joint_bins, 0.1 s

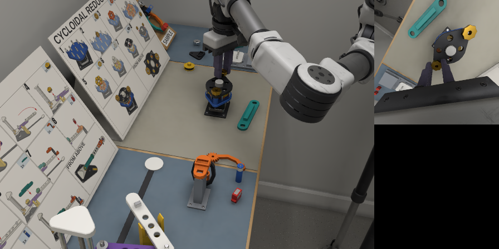R joints -72 95 75 125 77 99 156, 613 59 96, -1 0 -100, 51 86 0, 23. Torso joints 586. Camera 399 1013 697, 24 -74 -63, -95 -32 2

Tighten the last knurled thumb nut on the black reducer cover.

128 128 128 128 128 128 128 88 128
